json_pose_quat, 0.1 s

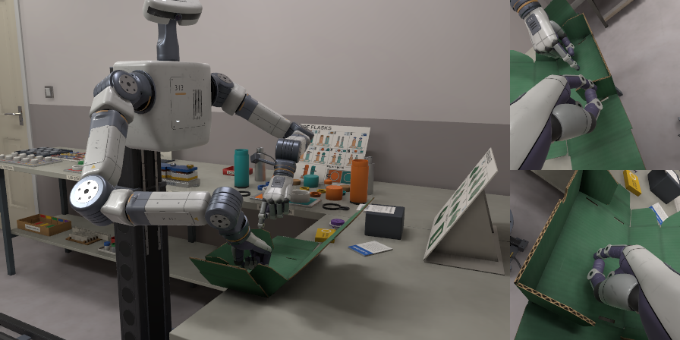R 511 -246 814, 0 -6 -100, 7 100 -6, 0, tips 33 78 95, 29 111 121, 6 40 64, -10 38 59, -22 37 54. L 434 5 872, -1 5 -100, -19 98 5, 0, tips 33 -78 94, 28 -107 122, 6 -40 64, -10 -38 59, -22 -37 55. Base. Camera 1060 -1052 1280, -53 82 -20, 84 55 0
{"right": {"position": [0.511, -0.246, 0.814], "rotation": [0.001, -0.035, -0.999, 0.031], "gripper": 0.000, "thumb": [0.033, 0.078, 0.095], "index": [0.029, 0.111, 0.121], "middle": [0.006, 0.040, 0.064], "ring": [-0.010, 0.038, 0.059], "little": [-0.022, 0.037, 0.054]}, "left": {"position": [0.434, 0.005, 0.872], "rotation": [0.002, 0.098, -0.995, -0.026], "gripper": 0.000, "thumb": [0.033, -0.078, 0.094], "index": [0.028, -0.107, 0.122], "middle": [0.006, -0.040, 0.064], "ring": [-0.010, -0.038, 0.059], "little": [-0.022, -0.037, 0.055]}, "base": [0.000, 0.000, 0.000]}

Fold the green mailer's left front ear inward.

{"right": {"position": [0.510, -0.248, 0.803], "rotation": [0.001, -0.035, -0.998, 0.054], "thumb": [0.032, 0.078, 0.095], "index": [0.026, 0.100, 0.124], "middle": [0.005, 0.040, 0.064], "ring": [-0.010, 0.037, 0.059]}, "left": {"position": [0.424, -0.026, 0.864], "thumb": [0.032, -0.078, 0.095], "index": [0.029, -0.110, 0.120], "little": [-0.021, -0.037, 0.055]}}
